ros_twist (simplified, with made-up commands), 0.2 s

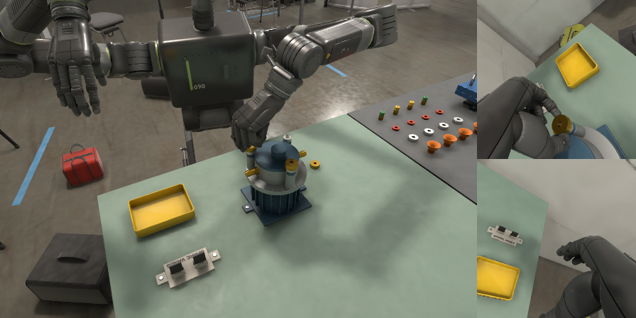R 436 -249 1129, 0 0 -100, 100 0 0, 96, tips 15 -12 123, 21 106 124, 4 106 125, -13 107 122, -28 104 102. L 481 53 978, -1 0 -100, -25 97 1, 13, tips 14 -27 124, 16 -66 125, 6 -44 72, -10 -40 64, -22 -40 57. Base. Camera 1037 -51 1417, -76 10 -65, 17 98 -5

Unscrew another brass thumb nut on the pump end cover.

right_twist: {linear: {x: -0.002, y: 0.001, z: 0.001}, angular: {x: 0.00, y: 0.00, z: 0.00}}
right_gripper: {position: 0.096}
right_thumb: {thumb_x: 0.000, thumb_y: 0.000, thumb_z: 0.000}
right_index: {index_x: 0.000, index_y: 0.000, index_z: 0.000}
right_middle: {middle_x: 0.000, middle_y: 0.000, middle_z: 0.000}
right_ring: {ring_x: 0.000, ring_y: 0.000, ring_z: 0.000}
right_little: {little_x: 0.000, little_y: 0.000, little_z: 0.000}
left_twist: {linear: {x: -0.004, y: 0.003, z: 0.000}, angular: {x: -0.02, y: -0.01, z: 1.60}}
left_gripper: {position: 0.000}
left_thumb: {thumb_x: 0.000, thumb_y: -0.009, thumb_z: -0.003}
left_index: {index_x: 0.000, index_y: 0.009, index_z: -0.002}
left_middle: {middle_x: 0.000, middle_y: 0.000, middle_z: -0.009}
left_ring: {ring_x: 0.000, ring_y: 0.000, ring_z: -0.009}
left_little: {little_x: 0.000, little_y: 0.000, little_z: 0.000}
cmd_vel: {linear: {x: 0.000, y: 0.000}, angular: {z: 0.00}}
